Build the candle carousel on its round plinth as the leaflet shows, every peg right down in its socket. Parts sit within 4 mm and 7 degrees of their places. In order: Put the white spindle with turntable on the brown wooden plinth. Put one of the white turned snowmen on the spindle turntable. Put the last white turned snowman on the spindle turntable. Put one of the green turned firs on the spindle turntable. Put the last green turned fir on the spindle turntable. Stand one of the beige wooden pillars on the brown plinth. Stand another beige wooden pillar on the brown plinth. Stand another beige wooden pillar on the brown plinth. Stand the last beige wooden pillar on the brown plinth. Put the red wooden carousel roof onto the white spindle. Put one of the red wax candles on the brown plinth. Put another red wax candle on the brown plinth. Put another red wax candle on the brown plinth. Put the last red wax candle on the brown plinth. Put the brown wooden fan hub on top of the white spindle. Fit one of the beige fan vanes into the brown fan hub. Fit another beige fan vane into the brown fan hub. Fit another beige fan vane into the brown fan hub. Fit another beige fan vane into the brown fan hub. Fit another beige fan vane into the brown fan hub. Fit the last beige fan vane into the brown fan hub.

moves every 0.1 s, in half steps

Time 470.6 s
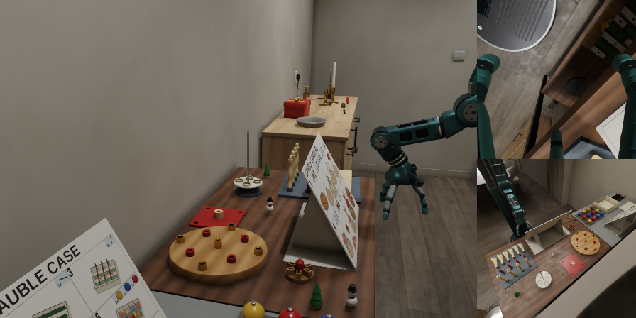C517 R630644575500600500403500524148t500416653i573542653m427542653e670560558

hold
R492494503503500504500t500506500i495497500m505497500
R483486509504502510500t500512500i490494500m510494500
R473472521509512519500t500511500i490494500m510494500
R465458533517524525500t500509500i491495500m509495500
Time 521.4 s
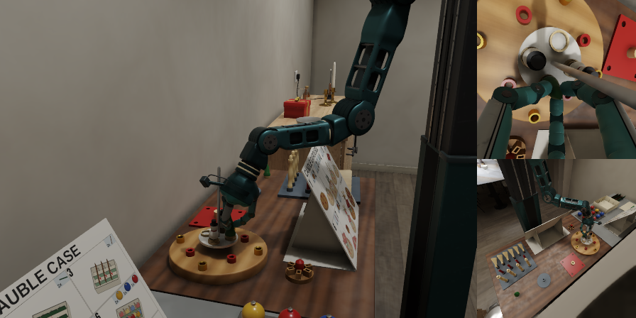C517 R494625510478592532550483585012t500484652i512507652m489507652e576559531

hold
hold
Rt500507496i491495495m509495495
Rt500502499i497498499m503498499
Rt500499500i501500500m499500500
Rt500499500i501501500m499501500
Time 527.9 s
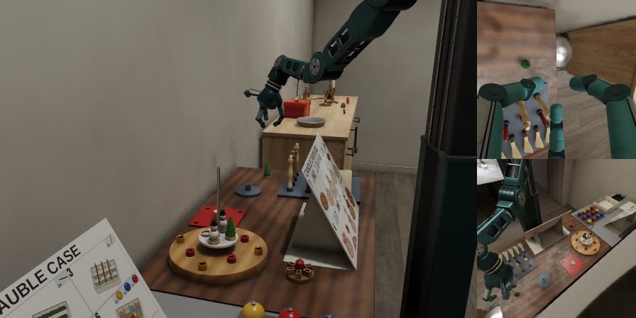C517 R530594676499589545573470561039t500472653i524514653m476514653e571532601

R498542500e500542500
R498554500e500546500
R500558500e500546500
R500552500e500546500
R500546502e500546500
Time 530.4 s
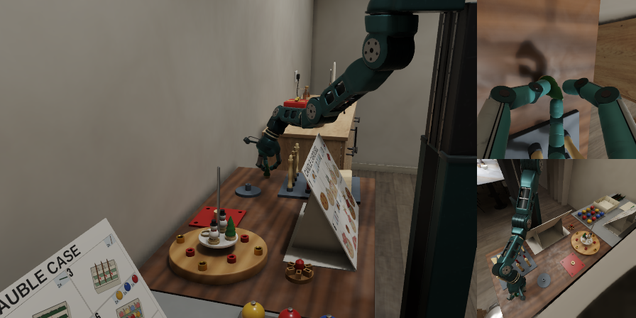C517 R529641676500589546574469560018t500483653i515509653m485509653e570568602

Rt500505500i495497500m505497500
R500500500t500505500i495497500m505497500
Rt500503498i495497497m505497497
Rt500506496i491495494m509495494
Rt500509494i486492491m514492491
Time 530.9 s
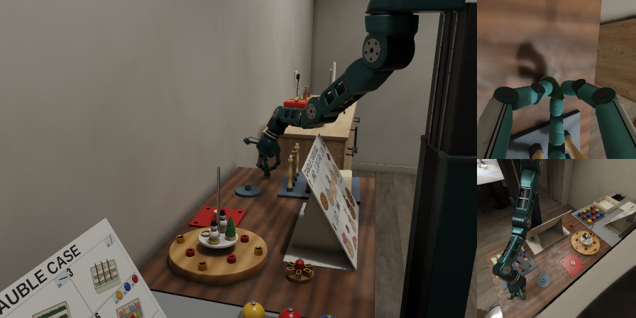C517 R529641676500589546574469560013t500485652i513507653m488507653e570568602

Ri487493492
R500498500500498500500t500509496m513493493
R498492500502494498500i488493493
R492486502504488498500
R482486501508474494500
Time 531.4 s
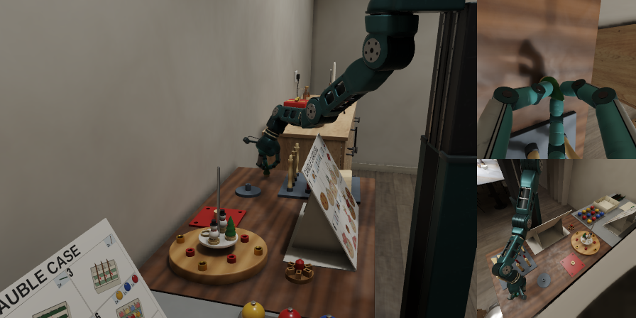C517 R529640676499588547571468563012t500486652i512507652m488507653e569568602

R472488499514460491500
R464490494517448489500
R457490490517442487500
R453488486517440487500
R449488482517440489500
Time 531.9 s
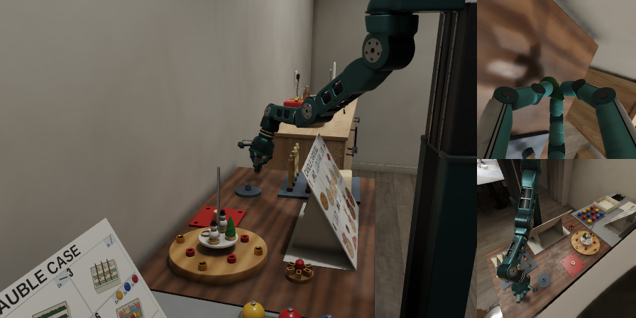C517 R517636674481581555529451582012t500486652i512507652m488507653e565567601

R447490479516440489500
R447492473516438489500
R446492467514438489500
R448494458514438489500
R446492457512436491500
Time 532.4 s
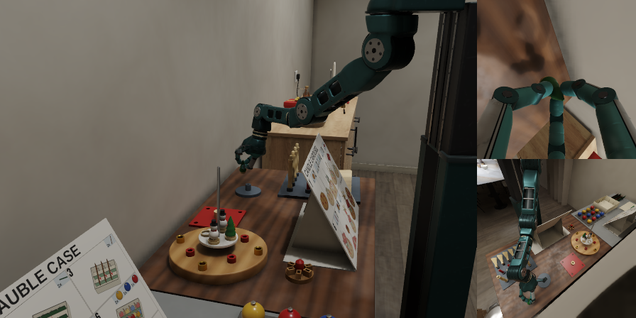C517 R503634666458577549478439577012t500486652i512507652m488507653e560567598

R448496450510436492500
R449494448510436492500
R453496442510438492500
R457496438510436492500
R459498434508436490500
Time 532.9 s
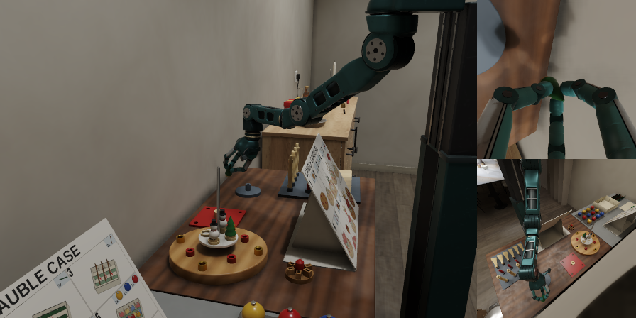C517 R490633651442577526437437546012t500486652i512507652m488507653e555567594

R461496432508436490500
R465496430506436492500
R470498425506436492500
R472496425506438490500
R478496427504440490500
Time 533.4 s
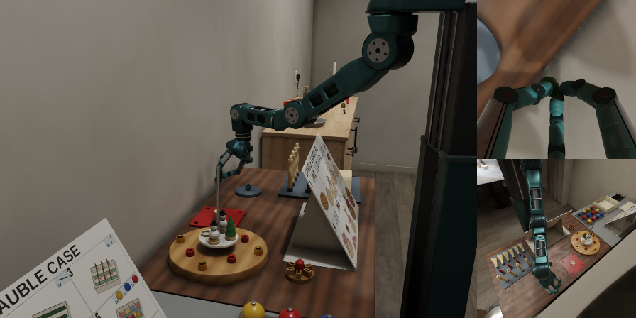C517 R482633631443582497418443500012t500486652i512507652m488507653e549568588

R483494431504444492500
R487496441502452492500
R492498450502460494500
R494496466502472496500
R497498476502480496500
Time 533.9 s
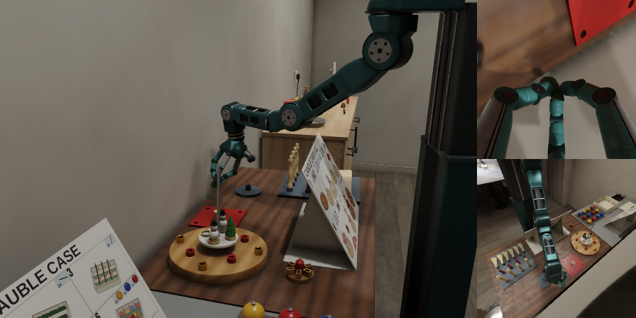C517 R480632618452585479420448470012t500486652i512507652m488507653e546568583

R497498486500490498500
R500500496
hold
hold
R499498488500490498500
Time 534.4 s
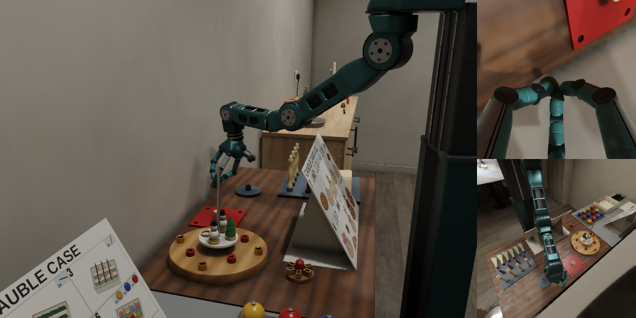C517 R480632616453585478421448467012t500486652i512507652m488507653e545568583

R497496474502480496500
R496494456502466494500
R495494442502454492500
R497490430504444490500
R498488424503438488500
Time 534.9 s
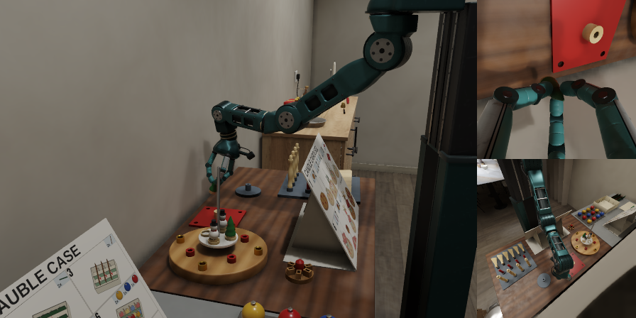C517 R480630602470589465436454438012t500486652i512507652m488507653e542569577

R500486420503436488500
R500482420503434488500
R502480420503434488500
R502478422505436488500
R502476422505436488500
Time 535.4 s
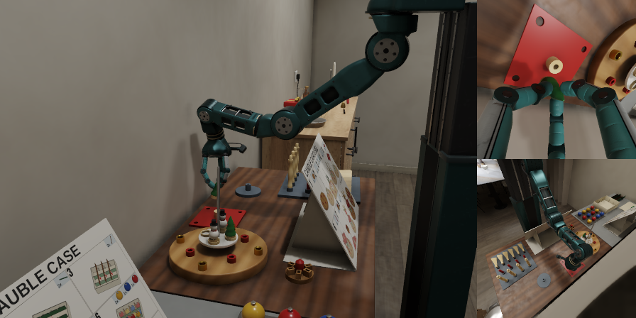C517 R481626584500592460472462412012t500486652i512507652m488507653e537570566

R500474418505434488500
R496472414508434490500
R496470412508436490500
R493466406508436492500
R489464398510436494500
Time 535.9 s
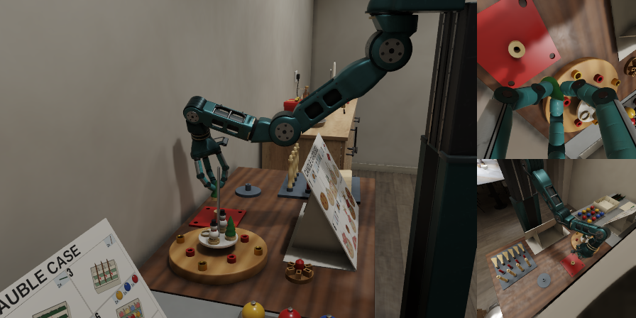C517 R481617559530593478528469409012t500486652i512507652m488507653e533571550

R485466391510438498500
R483468387510442500500
R482474385508446502500t500508496m513492492
R482482385506452504500
R485498389504462506500
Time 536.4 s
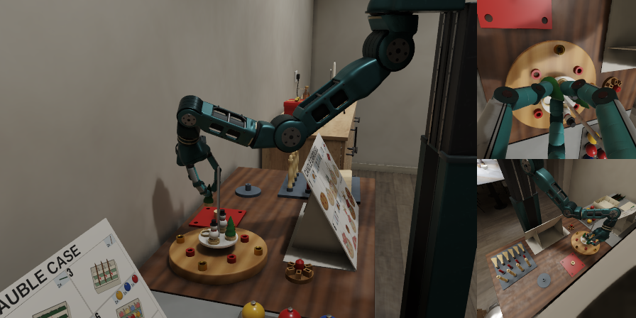C517 R477611531535594502568477431012t500486652i512507652m488507652e532570530

R485512397502470506500
R490530420500480504500
R496542448500488502500
R501542474
R502530490
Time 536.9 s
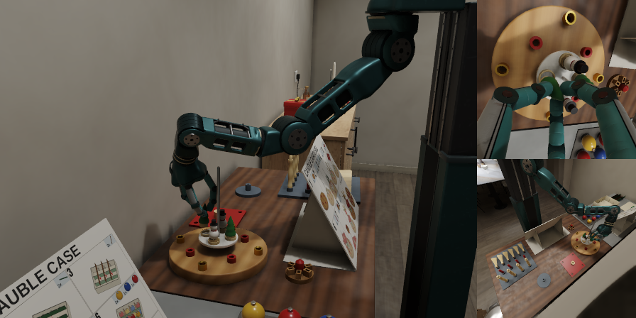C517 R476618515532594508577479440012t500486652i512507652m488507652e534568520

R502516500
R502508502
R500504500
hold
hold
hold
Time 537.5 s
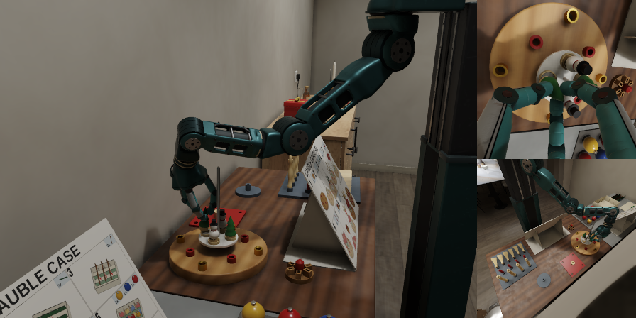C517 R476621515532595508577479440012t500486652i512507652m488507652e534569520

R502502500504500494500
R504504500506500490500
R504506498506500492500
R502506500504500496500
R502510500
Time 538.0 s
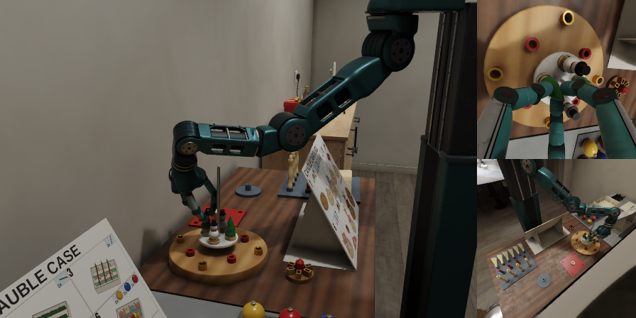C517 R477622515537592511576477439012t500486652i512507652m488507652e532566519

R500512500
R500514500
R500512500
R500508500
R500504500
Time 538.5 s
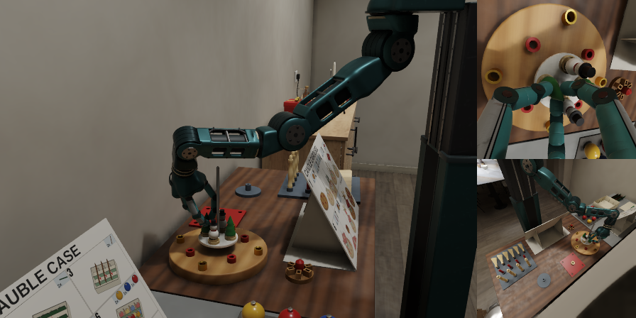C517 R477625515537592511576477439012t500486652i512507652m488507652e532566518

hold
hold
Rt500504498i494497497m507496496
Rt500500501i499500500m501500500
R500500500t500499500i501500500m499500500
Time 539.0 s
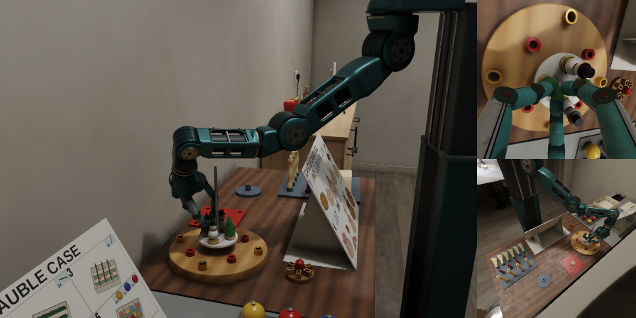C517 R477625515537592511576477439013t500485652i513508652m487507653e532566518

Rt500498500i501501500m499501500
Rt500498499i502501499m498501499
Rt500497500i502501500m498501500
Rt500491500i507504500m492505500
Rt500490500i509505500m490506500
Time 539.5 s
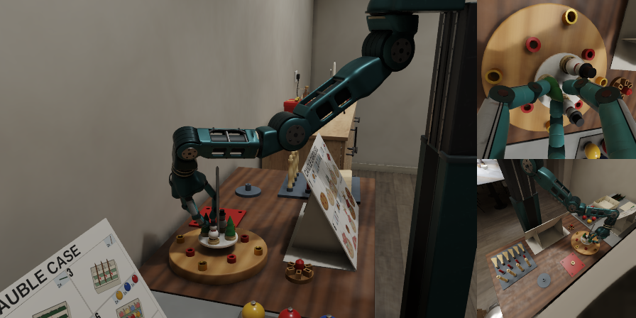C517 R477625515537592511576477439022t500480652i516509652m484509653e532566518

Rm492505500
hold
hold
hold
hold
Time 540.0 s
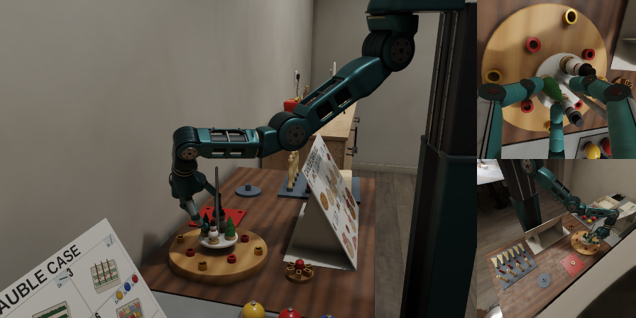C517 R477625515537592511576477439038t500472652i524514652m476514653e532566518

hold
R500498500
hold
R500498500
R500498500
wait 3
R500496500
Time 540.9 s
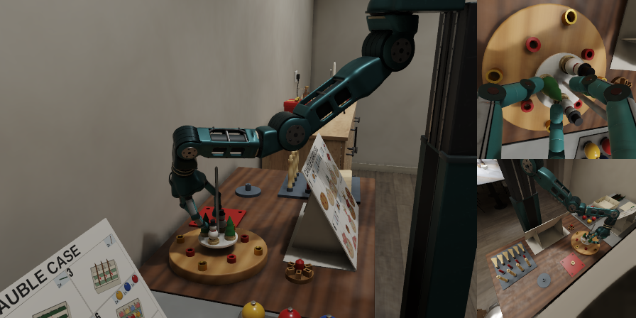C517 R477624515537592511576477439039t500472652i524514652m476514653e532565518

R500486500e500484500
R500470500e500468500
R500456500e500456500
R502446502e500456500
R502446502e500454500
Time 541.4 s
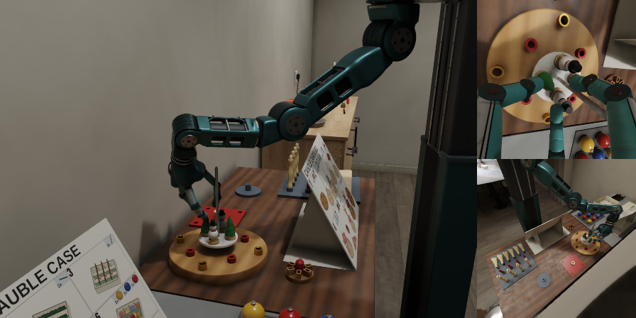C517 R477616515537592511576477439039t500472652i524514652m476514653e532558518

R500448500e500454500
R500456500e498456500
R500458500e500456500
R500456500e500454500
R500454500e498454500
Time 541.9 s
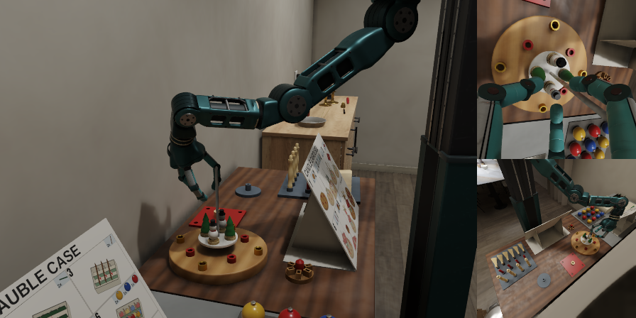C517 R477605515537592511576477439039t500472652i524514652m476514653e532546519

R500458500e500456500
R500468500e500456500
R500482500e500468500
Re500488500
hold
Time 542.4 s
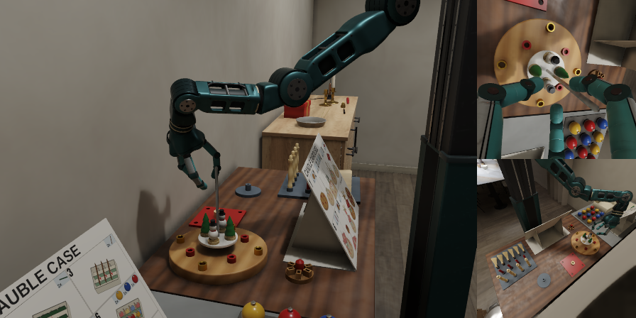C517 R477597515537592511576477439039t500472652i524514652m476514653e532537518

hold
hold
R500484506
R501470518500504500500
R502464546498510500500
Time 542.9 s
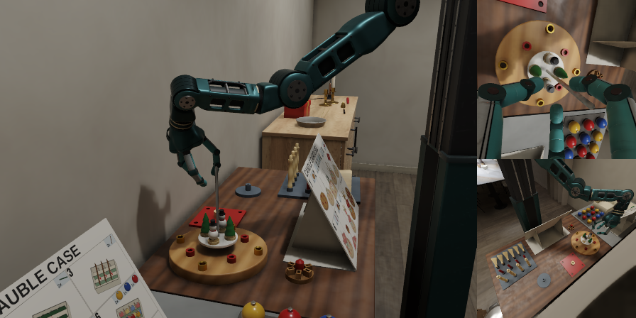C517 R477594517537592511576477439039t500472652i524514652m476514653e532538519

R504468574498516502500
R507480598498520502500
R509490612498522500500
R514498617498524500500
R518502615498522500500
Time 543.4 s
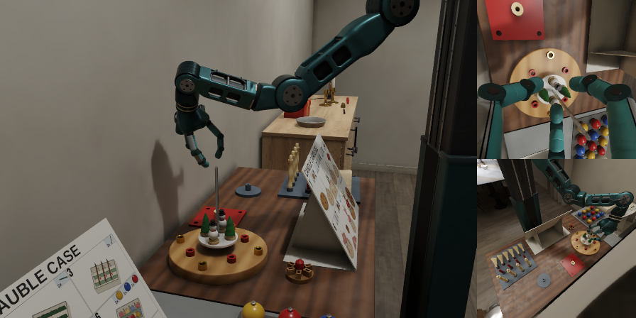C517 R478589541537593502564477427039t500472652i524514652m476514653e533544533

R520506615498522502500
R524508615500522502500
R528512615500520500500
R529512613500520500500
R533514613500520500500
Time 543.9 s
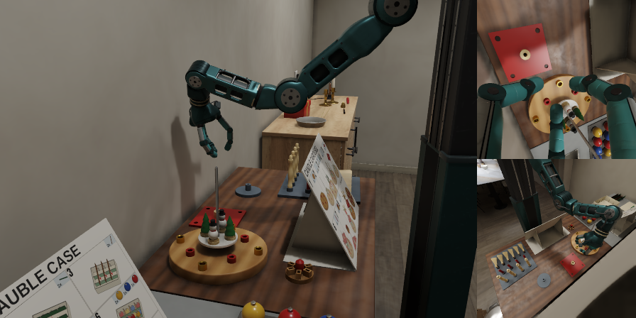C517 R484591567536593495551476417039t500472652i524514652m476514653e537547549

R535514610500520502500
R539516608498518502500
R543514606498518502500
R549516606500516502500
R551516604500516504500
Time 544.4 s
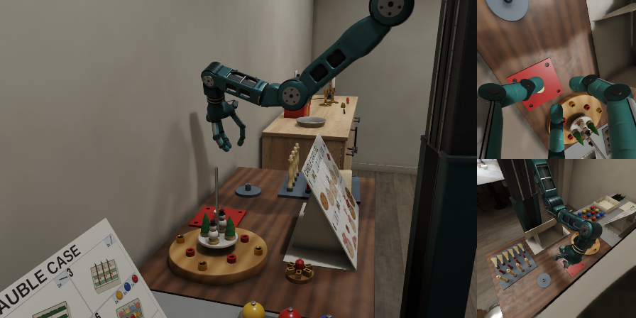C517 R493595596533594487536475410039t500472652i524514652m476514653e542548564

R555518601500516504500
R559518599500516504500
R563518597502516506500
R565518597502514508500
R569516595502514508500
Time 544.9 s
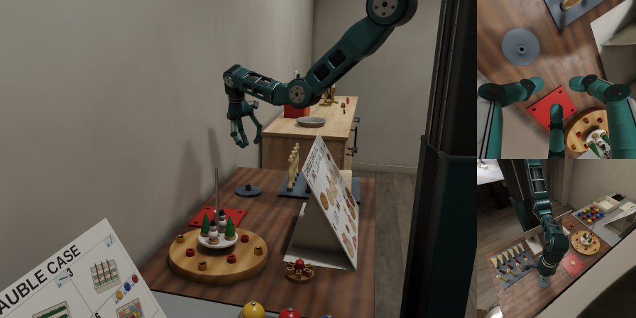C517 R508600622526595483524476406039t500472652i524514652m476514653e551549577

R570516591502514508500
R572516589504514508500
R576518586506512508500
R578516584506512510500
R582514582508512510500
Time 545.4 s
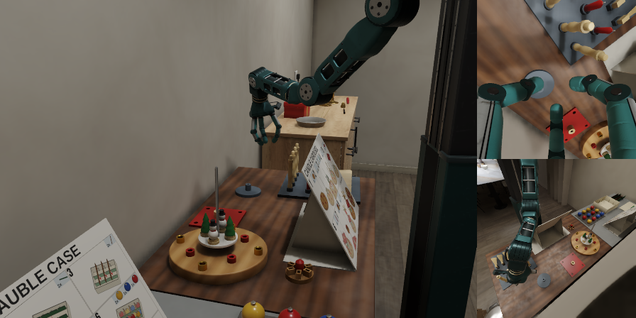C517 R528605647516597483513481403039t500472652i524514652m476514653e562549588

R584514580511512512500
R586514576513512511500
R585512570515510511500
R581510564514510509500
R569508553514508509500
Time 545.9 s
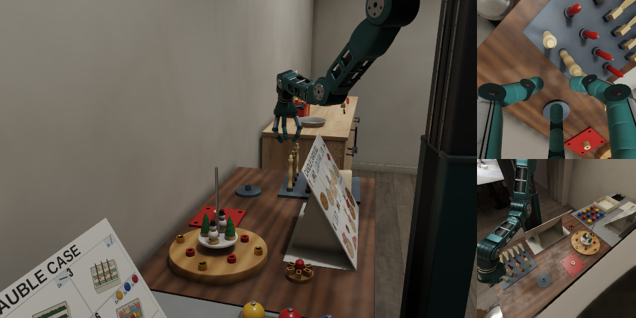C517 R550608667505600492504491400039t500472652i524514652m476514653e574551594

R556508543514506507500
R539508528510504506500
R523506517506504504500
R510504510504502502500
R506504504
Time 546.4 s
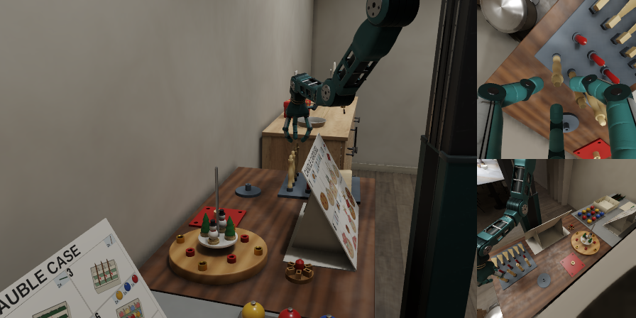C517 R559610675500600499501499400039t500472652i524514652m476514653e580552595

hold
hold
hold
R500514500t500504500i496498500m505497500
R500532500502500500500t500510500i491495500m510494500
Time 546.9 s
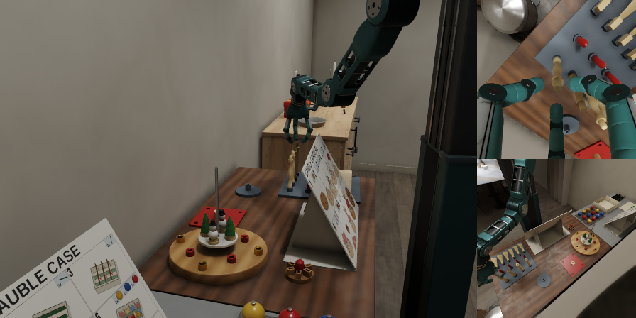C517 R559611675500600500501500400037t500473652i523513652m477514653e580552595

R500548498t500511501i490494501m511494500
R500552498t500511500i490494500m511494499
R500544498t500504500i495497500m505497500
R500532500i498499499m501499499
R502518500t500504498i493496496m506496496
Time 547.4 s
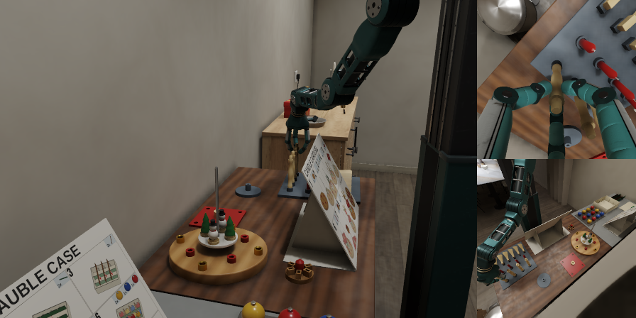C517 R559623675500600500501500400014t500484652i513508653m487507653e580551595

Rt500508496i489494494m510494494
Rt500510495i487492493m513493493
Ri488493493
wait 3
R498496500
R498482500
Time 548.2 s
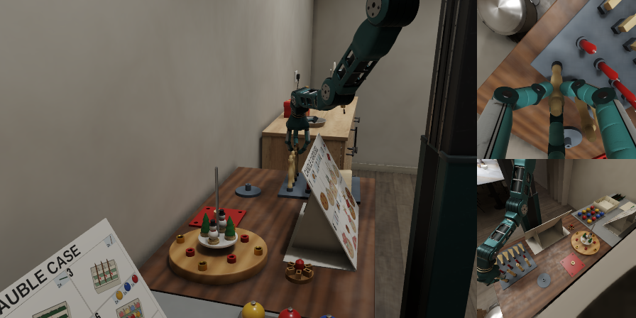C517 R559623675500600500501500400010t500486652i512507652m489506651e580551596

R498462498
R485442489
R467432474500502502500
R442438451
R425452432498502502500
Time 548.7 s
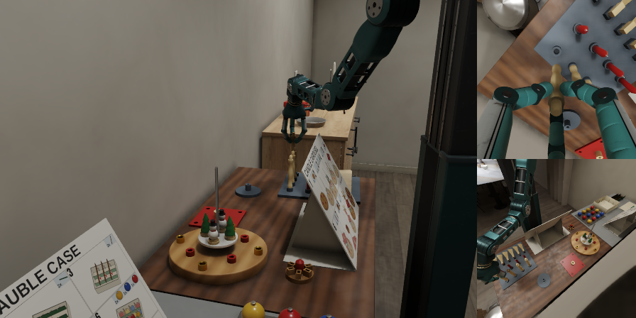C517 R553609670499600501500501400010t500486652i512507652m489506651e578555590

R414468418498500502500
R414480410498500504500
R417490406496500504500
R423494402
R427498399496498502500
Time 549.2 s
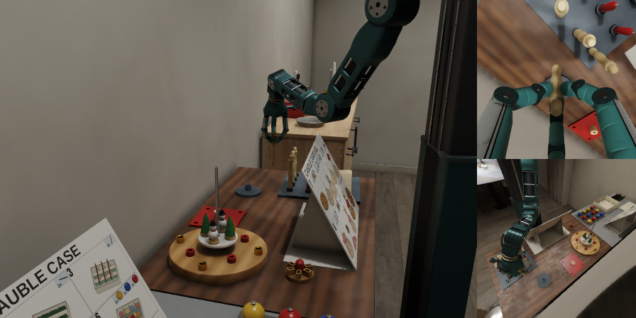C517 R532604646496600500500500400010t500486652i512507652m489506651e572561577

R429502395
R435504393496496502500
R439506391496494502500
R445508389496494502500
R450508386498494502500
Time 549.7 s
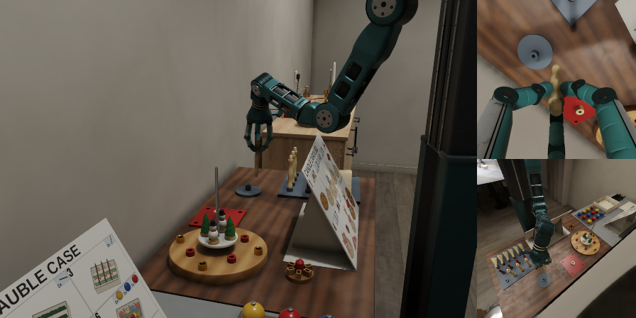C517 R515605618495600498503498400010t500486652i512507652m489506651e569566563

R456508384498492500500t500509495m510493494
R460508382498490500500
R464510380498488500500
R468510379498488500500
R474510379498486498500
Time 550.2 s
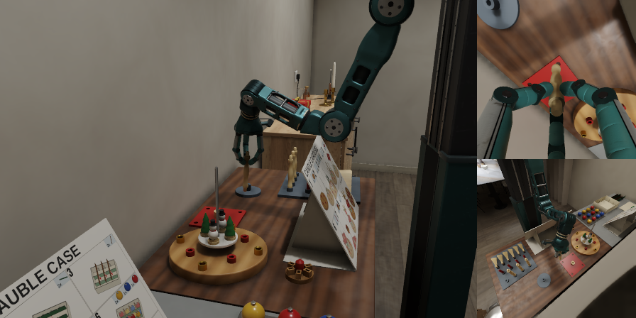C517 R506607590495600497511498401010t500486651i512507652m489506651e570569550

R478512377498486498500
R484512377500484498500
R488510376500482498500
R492510374500480498500
R496512376502480496500
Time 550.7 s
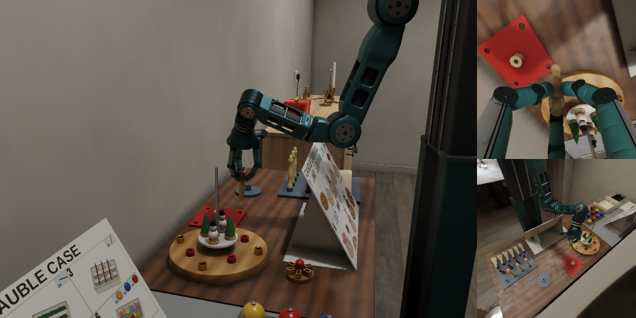C517 R502610555497600497527498404010t500486651i512507652m489506651e572570540

R500510378502480496500
R502508384502480498500
R505508400500480498500
R506506420500484498500
R503504444500488498500
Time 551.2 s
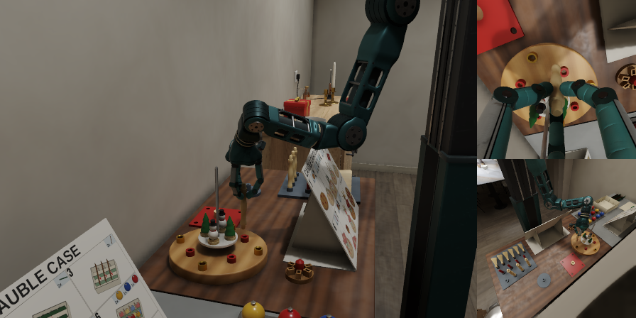C517 R503613529499600499542500409010t500486651i512507652m489506651e572570532

R500502466500492498500
R501500482
R500500492
R500500496
R500500500
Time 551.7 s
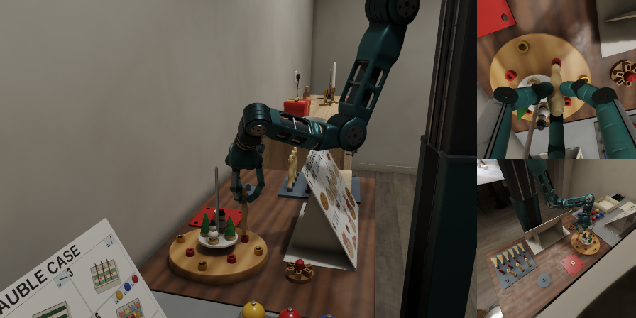C517 R503613522501600500546500411010t500486651i512507652m489506651e571569530

hold
hold
R500504502
R500508502
R500510500
R500512500
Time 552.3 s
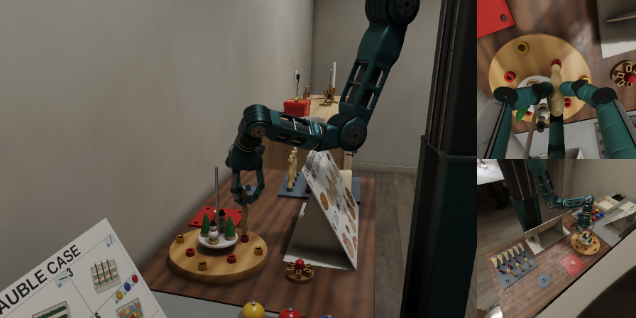C517 R503614522501600500546499411010t500486651i512507652m489506651e572569530

R502514500
R502516500
R500516500
R500514500
R500510500
